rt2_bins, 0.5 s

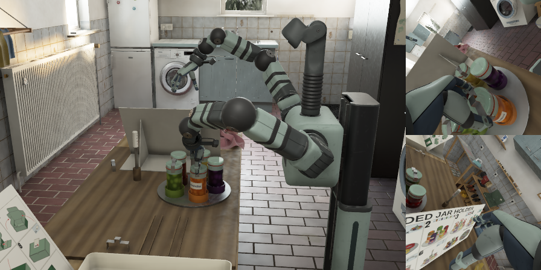R 525 -351 342, 0 0 -100, 90 43 0, 81, tips 13 -10 103, 18 89 104, 3 90 105, -11 90 102. L 429 25 143, -2 0 -100, 2 100 0, 42, tips 12 -1 104, 12 -74 105, 5 -38 53, -8 -36 47. Base. Camera 277 1408 720, 9 -95 -31, -100 -10 0

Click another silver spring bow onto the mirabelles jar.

0 128 128 128 128 128 128 0 128 128 128 128 128 128 128 128 128 128 128 128 128 128 128 128 128 128 79 130 137 127 129 118 128 128 129 132 128 129 131 128 128 128
